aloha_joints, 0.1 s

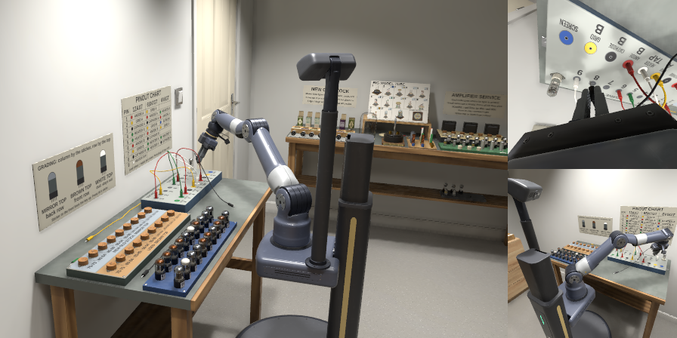R joints 47 60 26 25 84 -88, 590 -425 128, 41 19 -89, -62 78 -12, 10. Torso joints 378. Base. Camera -168 1675 767, 21 -93 -29, -97 -23 3
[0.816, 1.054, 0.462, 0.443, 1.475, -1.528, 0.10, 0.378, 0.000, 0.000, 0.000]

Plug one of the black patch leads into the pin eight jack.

[0.805, 1.130, 0.365, 0.559, 1.480, -1.422, 0.00, 0.378, 0.000, 0.000, 0.000]
